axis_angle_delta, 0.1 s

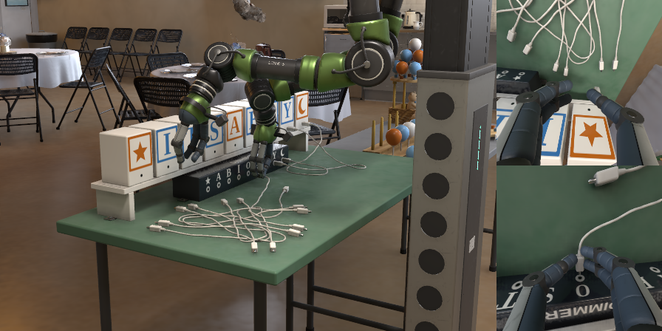R 428 -6 836, 5 14 -99, -9 99 14, 5, tips 0 -11 145, 12 10 147, -12 12 148. L 406 372 961, 25 0 -97, 0 100 0, 21, tips 0 20 145, 12 -18 146, -12 -18 146. Base. Camera -579 1659 1328, 52 -82 -24, -85 -53 -1

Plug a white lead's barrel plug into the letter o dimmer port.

right position: 0.2 0.0 0.0; gripper: 0.0; thumb: 0.0 1.6 -0.7; index: 0.0 -1.1 -0.5; middle: 0.0 -1.5 -0.6
left position: 0.0 0.0 0.0; gripper: 2.1; thumb: 0.0 0.0 0.0; index: 0.0 0.0 0.0; middle: 0.0 0.0 0.0
base: 0.0 0.0 0.0
